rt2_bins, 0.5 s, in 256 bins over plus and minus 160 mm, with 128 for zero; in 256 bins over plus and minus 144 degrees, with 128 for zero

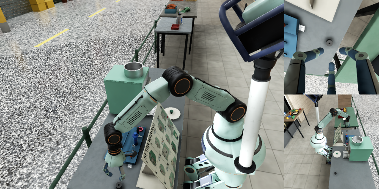R 475 349 871, 0 14 -99, 14 98 13, 48, tips 0 -32 147, 28 16 147, -28 16 147. Base. Camera 208 793 1714, 21 -78 -59, -97 -23 -4

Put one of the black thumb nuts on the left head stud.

0 129 140 86 124 124 137 168 128 128 128 128 128 128 128 128 128 128 128 128
